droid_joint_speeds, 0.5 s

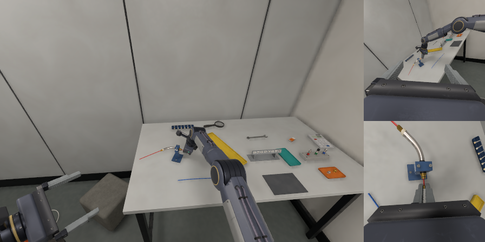R joints -13 82 -12 23 4 53 112, 772 -20 88, 38 26 -89, 91 -30 30, 6. L joints 54 -18 -6 132 65 85 24, 313 273 363, 74 -65 -19, -66 -63 -40, 110. Torso joints 529. Camera 62 1 764, 84 0 -54, 0 -100 0

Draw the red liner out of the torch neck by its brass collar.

[0.05, -0.19, 0.02, 0.34, 0.01, -0.16, -0.09, 1.00, 0.00, 0.00, 0.00, 0.00, 0.00, 0.00, 0.00, 0.00, 0.000]
